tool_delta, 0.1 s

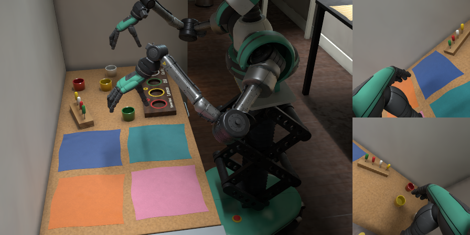R -234 737 1669, 0 100 0, -99 0 -12, 96, tips 15 -12 123, 21 106 124, 4 106 125, -13 107 122, -28 104 102. L -172 737 1175, 0 100 0, 99 0 11, 96, tips 15 12 123, 21 -106 124, 4 -106 125, -12 -107 122, -28 -104 102. Base. Camera 1763, -1 56 83, 100 1 0

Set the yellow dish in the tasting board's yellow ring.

R499500500500500500500 L500500499 B525511510
